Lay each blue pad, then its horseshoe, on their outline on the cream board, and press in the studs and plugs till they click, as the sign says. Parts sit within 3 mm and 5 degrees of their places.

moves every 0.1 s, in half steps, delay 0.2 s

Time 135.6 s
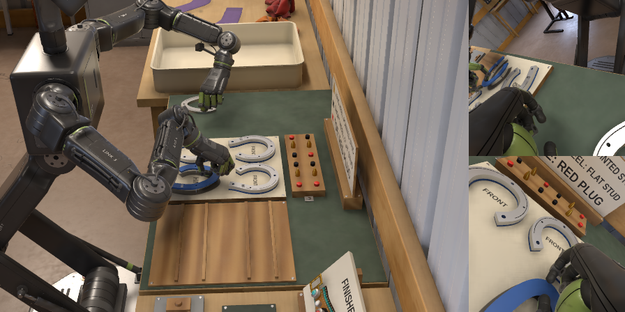C533 R477760634499600500600501503008t517530607i518562608m506545563r490542556l478541551e444720557 L469756728497600499552502585016t517475606i517431608m506456574r490460566l479461559e420690774

L467498529502538500500e496494502
L467496529502538500500e494500503
L469498529500536500500e491494505
L469498531500536500500e491488505
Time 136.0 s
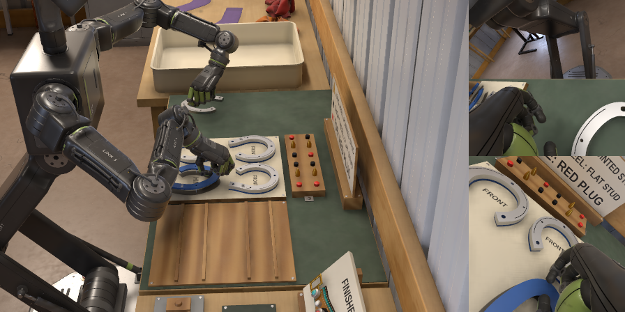C533 R477759634499600500600501503008t517530607i518562608m506545563r490542556l478541551e443720557 L462756735498600500574501567016t517475606i517431608m506456574r490460566l479461559e418689776

L469498529500536498500
L469498529500536498500
L467498529500536500500
L467498529500536500500
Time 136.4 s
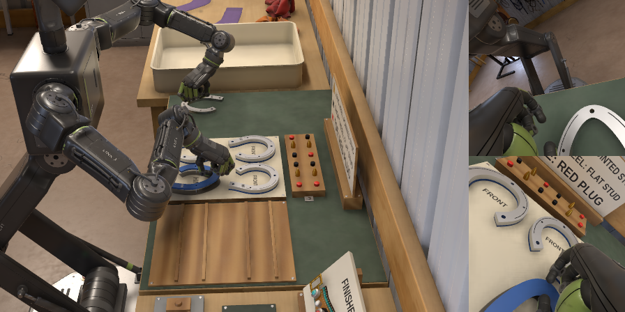C533 R477760634499600500600501503008t517530607i518562608m506545563r490542556l478541551e443720557 L456756742499600500590501544016t517475606i517431608m506456574r490460566l479461559e415688777

L469498529500536500500
L469500529500536500500
L471506527500534498500
L474516524502530498500
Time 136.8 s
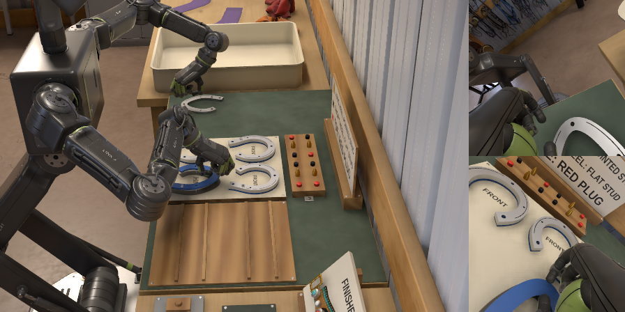C533 R477760634499600500600502503008t517530607i518562608m506545563r490542556l478541551e443720557 L449756749499600499598501518016t517475606i517431608m506456574r490460566l479461559e411688779

L483532514502518500500
L492540503
L498526498e510500497
L500508498500500500500
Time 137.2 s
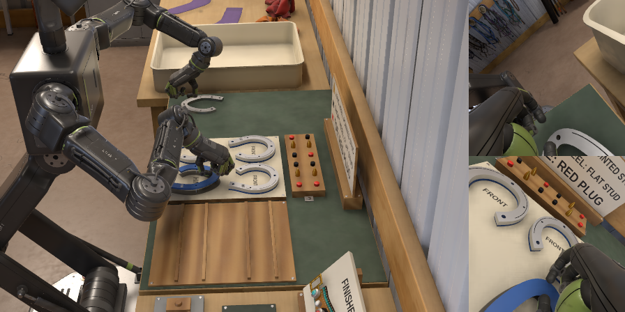C533 R477760634499600500600501503008t517530607i518562608m506545563r490542556l478541551e443720557 L445763752500600500600500504016t517475606i517431608m506456574r490460566l479461559e409690780

hold
hold
hold
hold
hold
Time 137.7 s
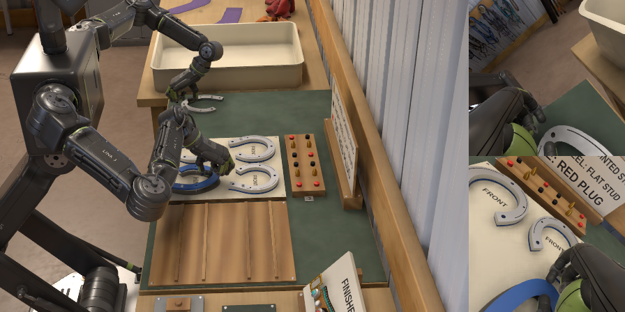C533 R477760634499600500600501503008t517530607i518562608m506545563r490542556l478541551e444721557 L446764752500600500600500504016t517475606i517431608m506456574r490460566l479461559e410689780

R498500498 L498496496
hold
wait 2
R498502498502502504500 L500502500500502500500
R498506498503506506500 L502510502
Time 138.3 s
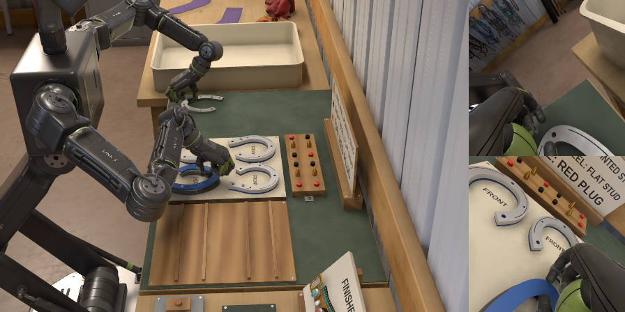C533 R477760634499600500600501503008t517530607i518562608m506545563r490542556l478541551e443721557 L446764752500600500600500504016t517475606i517431608m506456574r490460566l479461559e410689780

R500506498 L502520502
R500506498 L500528500
R498508498e500496500 L498518500
R498510498
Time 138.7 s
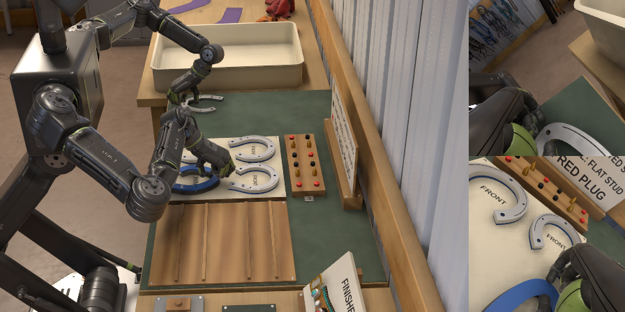C533 R477761634496600501600504500008t517530607i518562608m506545563r490542556l478541551e443722557 L446768753499600500600501503016t517475606i517431608m506456574r490460566l479461559e412691779

R498512498500500500500
R496516500
R498510500 Lt500501501
Li499499501
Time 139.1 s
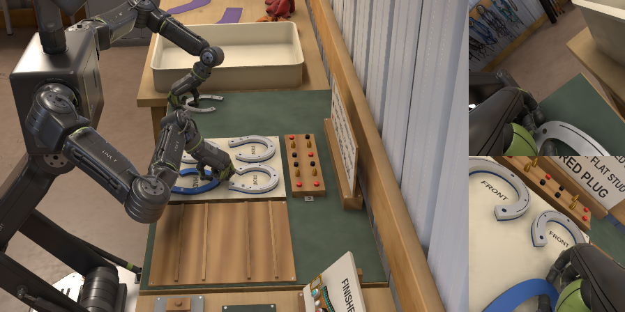C533 R477765634495600501600505500008t517530607i518562608m506545563r490542556l478541551e443722557 L446769753499600500600501503016t517475606i517432607m506456574r490460566l479461559e412691779

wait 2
Rt500503498i500497499 Lt500496501i500504501
R498498498t501500500i500499500
Rt500498500i500502500 L498502500t500496500i500505500
R500496500t500496500i500504500 L498502500t501497500i501505500
